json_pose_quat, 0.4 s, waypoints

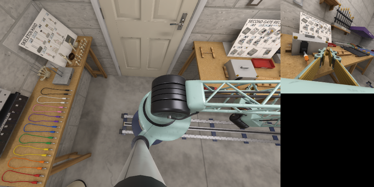R -384 -719 876, 10 -99 -6, -98 -11 14, 12. Base. Head -45 69. Camera 19 170 1628, 26 -26 -93, -71 -71 0
{"arm": {"position": [-0.384, -0.719, 0.876], "rotation": [0.492, 0.573, -0.450, 0.476], "gripper": 0.012}, "base": [0.000, 0.000, 0.000], "head": [-0.787, 1.199]}

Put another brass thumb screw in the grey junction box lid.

{"arm": {"position": [-0.374, -0.735, 0.918], "rotation": [0.514, 0.681, -0.217, 0.475], "gripper": 0.000}}
